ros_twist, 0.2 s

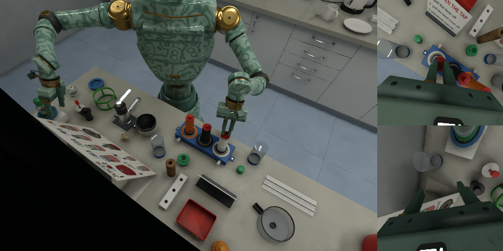R 482 -480 178, 33 -15 -93, -94 0 -33, 80. L 548 249 177, 39 -8 -92, -15 -99 2, 14. Base. Camera 1021 99 898, -57 -1 -82, -5 100 3

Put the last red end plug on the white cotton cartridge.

right_twist: {linear: {x: 0.000, y: 0.000, z: 0.000}, angular: {x: 0.00, y: 0.00, z: 0.00}}
right_gripper: {position: 0.080}
left_twist: {linear: {x: 0.002, y: 0.003, z: -0.013}, angular: {x: 0.00, y: 0.00, z: 0.00}}
left_gripper: {position: 0.000}
cmd_vel: {linear: {x: 0.000, y: 0.000}, angular: {z: 0.00}}
